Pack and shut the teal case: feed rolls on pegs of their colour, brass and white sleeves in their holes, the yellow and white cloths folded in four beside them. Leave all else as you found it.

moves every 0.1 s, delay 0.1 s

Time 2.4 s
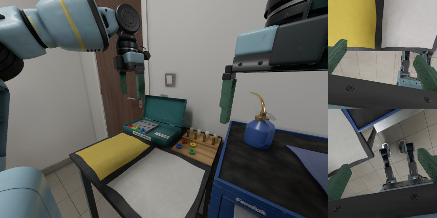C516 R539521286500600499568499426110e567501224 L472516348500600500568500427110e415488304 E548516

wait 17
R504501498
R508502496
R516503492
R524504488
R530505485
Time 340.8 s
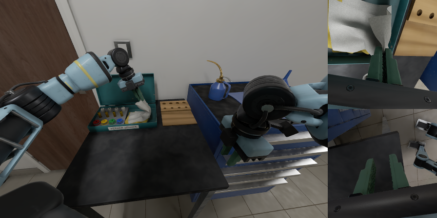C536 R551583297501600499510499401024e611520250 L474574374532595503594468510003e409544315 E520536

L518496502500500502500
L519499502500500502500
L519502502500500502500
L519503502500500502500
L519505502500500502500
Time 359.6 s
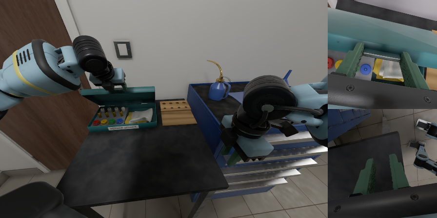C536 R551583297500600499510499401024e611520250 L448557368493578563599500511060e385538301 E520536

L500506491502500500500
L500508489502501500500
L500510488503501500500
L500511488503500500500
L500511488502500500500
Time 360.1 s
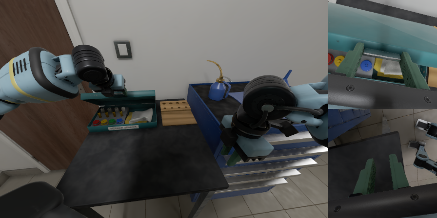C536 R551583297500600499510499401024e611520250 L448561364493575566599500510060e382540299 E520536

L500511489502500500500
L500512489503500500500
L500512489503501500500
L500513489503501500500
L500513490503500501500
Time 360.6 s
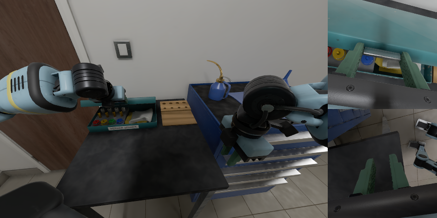C536 R551583297500600499510499401024e611520250 L449568358493571570599500511060e380543297 E520536

L500514490503500501500
L500514491502501500500e496502496
L500514492502501500500
L500514493503500500500
L500515492503500500500
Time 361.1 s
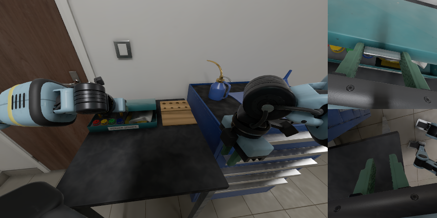C536 R551583297500600499510499401024e611520250 L449577353492567574599500511060e378546296 E520536

L500515493503501500500
L500515494503501500500
L500514495
L500512496502501501500
L500508497
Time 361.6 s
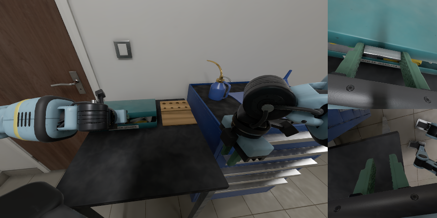C536 R551583297500600499510499401024e611520250 L450584350492564577599500511060e378549295 E520536

L500505498
hold
hold
hold
L500500499
L500502499
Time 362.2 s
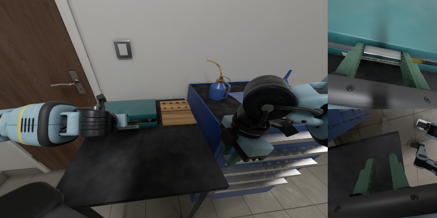C536 R551583297500600499510499401024e611520250 L450587350491562578599500511060e378550295 E520536

L500503499501501500500
L500503499
L500503499
L500503499
L500503499501500500500
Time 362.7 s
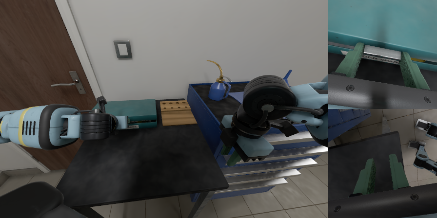C536 R551583297500600499510499401024e611520250 L450589349492562578599500511060e378551295 E520536

L500503499
L500503499
L500503499501501500500
L500503499
L500504499
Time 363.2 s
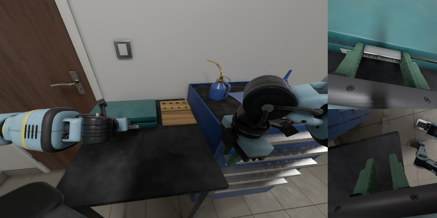C536 R551583297500600499510499401024e611520250 L450591349491560579599500511060e378552295 E520536

L500503499
L500503499
L500503499
L500504499
L500503500
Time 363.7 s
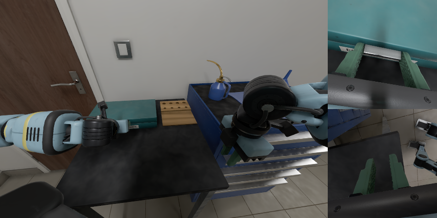C536 R551583297500600499510499401024e611520250 L450593349491560579599500511060e378553295 E520536

hold
hold
L500500500500500500500
hold
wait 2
L500500500500500500525
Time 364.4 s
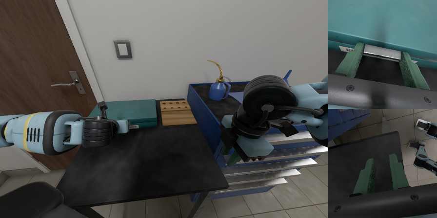C536 R551583297500600499510499401024e611520250 L450593349491560580599500511060e378553296 E520536

hold
hold
hold
hold
hold
R500500500500500500540 L500499498500501500525
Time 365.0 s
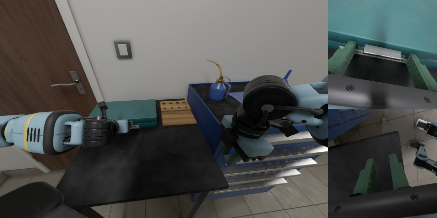C536 R551583297500600499510499401024e611520250 L450593349491560580599500511085e378553296 E520536

R500500500500500500540 L500496496499501501500
R500500500500500500540 L500490492
R500500500500500500540 L500484489
R500500500500500500540 L497480490496500499500
R500500500500500500540 L495478491492500499500
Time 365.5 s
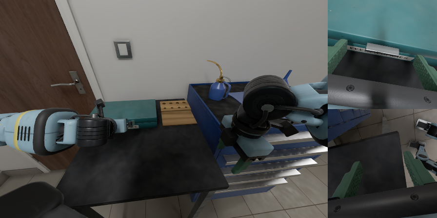C536 R551583297500600499510499401083e611520250 L449587345492562578599500510110e377551294 E520536

R500500500500500500527 L493476492489500499500
L492475492488500499500
L491474492488500499500
L491474491488500499500
L492474491488500500500
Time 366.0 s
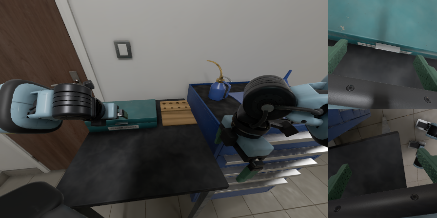C536 R551583297500600499510499401110e611520250 L445573340494577563600500510110e374545291 E520536

L492474492488500500500
L493476493489500499500e500488498
L493480494490500499500
L495486495493500500500
L497492497496500500500
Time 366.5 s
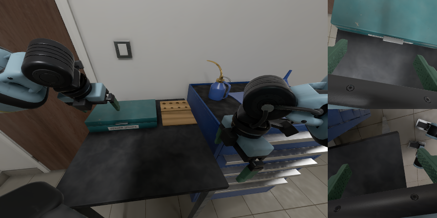C536 R551583297500600499510499401110e611520250 L442562336495587548600500510110e374540291 E520536

L499496499
hold
L500500500
hold
hold
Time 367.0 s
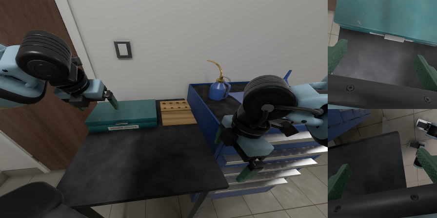C536 R551583297500600499510499401110e611520250 L441560336495588546600501509110e374539291 E520536

hold
hold
hold
hold
hold
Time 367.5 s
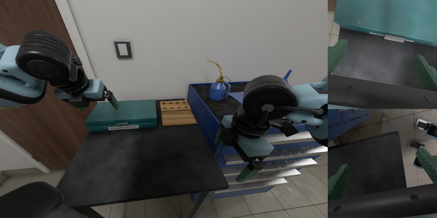C536 R551583297500600499510499401110e611520250 L441560336495588546600501510110e374539291 E520536

done
